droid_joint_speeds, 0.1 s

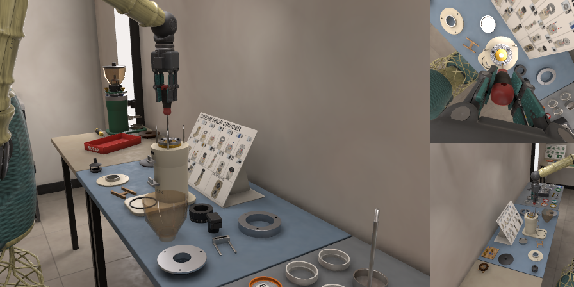R joints 167 12 21 106 -17 -67 168, 628 -130 397, -1 -1 -100, 61 -79 0, 31. Torso joints 508. Base. Camera 151 -1365 594, 46 85 -27, 88 -48 -1

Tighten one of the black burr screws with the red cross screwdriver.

[-0.05, 0.08, 0.11, -0.08, -0.11, -0.15, -0.36, 1.00, 0.000, 0.000, 0.000, 0.00]
